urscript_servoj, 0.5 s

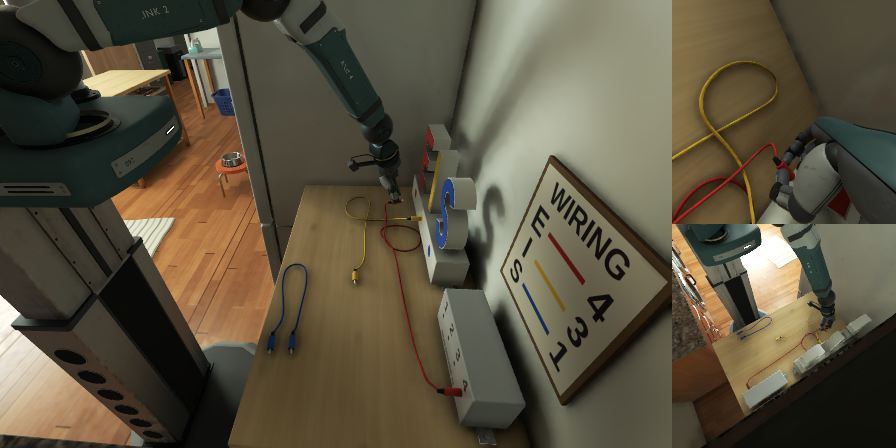R joints -28 72 74 12 -68, 628 270 41, 35 -45 -82, 10 89 -45, 0, tips 17 36 105, 19 55 108, 7 45 63. Torso joints 869. Base. Camera 503 -454 541, -5 78 -62, 100 5 -3
servoj([-0.4846, 1.2593, 1.2874, 0.2049, -1.1940])
rq_move(255)
set_thumb([0.017, 0.036, 0.105])
set_index([0.019, 0.055, 0.108])
set_middle([0.007, 0.045, 0.063])
set_torso([0.869])
set_base([0.000, 0.000, 0.0000])

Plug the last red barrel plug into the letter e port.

servoj([-0.5387, 1.4746, 0.8049, 0.5503, -1.2218])
set_thumb([0.020, 0.056, 0.093])
set_index([0.023, 0.035, 0.093])
set_base([0.000, 0.000, 0.0001])
